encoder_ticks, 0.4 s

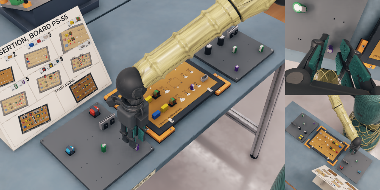R joints 136 0 60 100 -44 -62 70, 578 228 61, 0 -1 -100, 10 -100 1, 27. Torso joints 440. Camera -69 724 1102, 53 -44 -72, -63 -77 0
3590,2044,2736,3191,1551,1339,2849,27,440

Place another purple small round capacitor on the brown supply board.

3588,2044,2733,3193,1550,1350,2852,27,440
